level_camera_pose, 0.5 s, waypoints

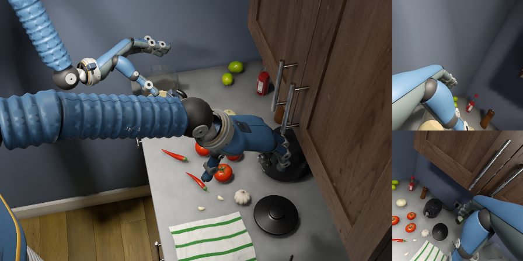R 115 1029 710, 0 100 0, 92 0 39, 154, tips 26 -17 196, 37 167 199, 7 168 200, -22 168 194. L -126 1167 1196, 89 46 -6, -16 20 -97, 154, tips 27 17 196, 37 -167 198, 7 -168 200, -22 -169 194. Camera 2362, 0 78 62, 100 0 0
R529757427500600500592500539154t500500500i500500500m500500500r500500500 L468792549589546494484520403154t500500500i500500500m500500500r500500500

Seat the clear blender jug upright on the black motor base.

R529757428500600500592500539154 L454800554598517511510504401154
